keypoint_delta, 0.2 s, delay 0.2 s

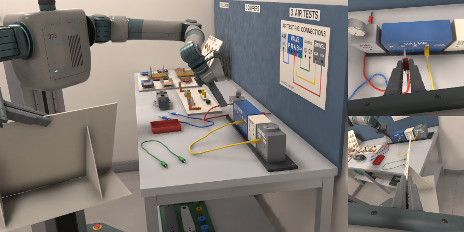R -349 288 915, 61 49 62, 39 50 -77, 3. L 177 457 1547, 48 87 13, 23 1 -97, 15. Base. Camera 1450, -2 31 95, 100 6 0

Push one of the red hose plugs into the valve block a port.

R500499500502503497498498504 L507550484497500496508500469 B500500500
